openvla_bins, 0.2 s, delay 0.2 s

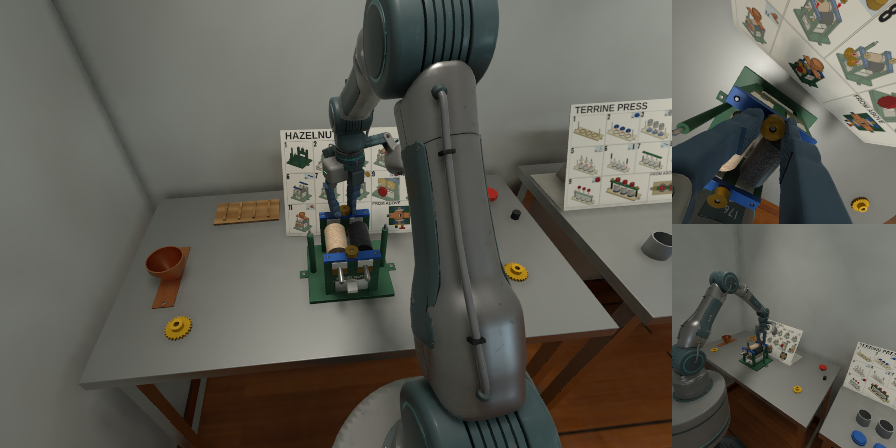R 34 -41 878, 2 74 67, 91 -30 30, 27. Base. Camera 713, -2 -74 -67

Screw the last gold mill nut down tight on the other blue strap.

128 128 128 128 126 126 107 128 128 128
